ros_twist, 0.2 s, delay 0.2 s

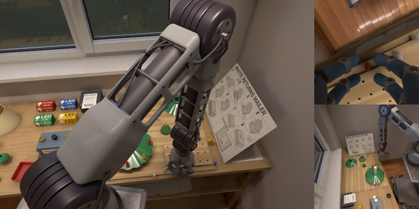R 487 -231 74, 0 0 -100, 22 98 0, 22, tips 19 -19 146, 18 19 147, -18 19 147, -18 -19 147. Base. Camera 68 -199 908, 68 10 -73, 12 -99 -2

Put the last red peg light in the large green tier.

twist: {linear: {x: 0.003, y: 0.003, z: -0.073}, angular: {x: 0.00, y: 0.00, z: 0.00}}
gripper: {position: 0.021}
thumb: {thumb_x: 0.000, thumb_y: 0.005, thumb_z: 0.000}
index: {index_x: 0.000, index_y: -0.005, index_z: 0.000}
middle: {middle_x: 0.000, middle_y: 0.000, middle_z: 0.000}
ring: {ring_x: 0.000, ring_y: 0.000, ring_z: 0.000}
cmd_vel: {linear: {x: 0.000, y: 0.000}, angular: {z: 0.00}}
